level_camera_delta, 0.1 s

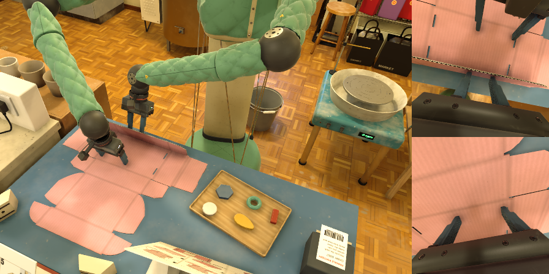R -294 871 749, 9 97 21, -93 0 37, 90. L -225 831 862, -13 95 -29, -93 -1 38, 40. Camera 888, 4 71 71, 100 -5 0

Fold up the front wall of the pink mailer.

R503515505502500499500 L491511479498500501500
